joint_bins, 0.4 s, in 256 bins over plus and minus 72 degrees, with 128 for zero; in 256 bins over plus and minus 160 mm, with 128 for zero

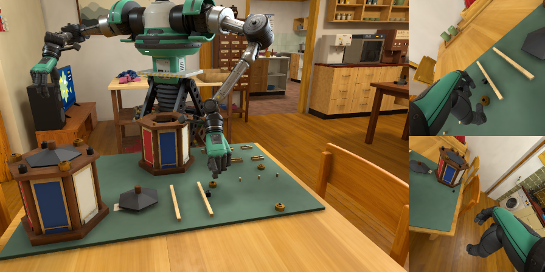R joints 53 73 -63 119 58 -53 30, 460 -236 276, 0 0 -100, 94 35 1, 57, tips 15 11 125, 24 83 125, 6 83 125, -10 41 66, -22 39 60. L joints 67 71 -114 93 20 -42 109, 421 451 55, 0 0 -100, -80 -59 0, 25, tips 17 -19 106, 17 -74 107, 6 -44 74, -10 -40 66, -21 -39 60. Torso joints 371. Base. Camera 1122 775 468, -84 -42 -34, -45 89 0

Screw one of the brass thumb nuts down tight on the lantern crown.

128 129 128 128 128 129 128 151 128 128 128 128 128 128 128 128 128 128 128 128 128 128 128 123 123 129 122 126 128 135 65 128 128 128 128 128 128 128 128 128 128 128 128 128 128 128 128 128 128 128
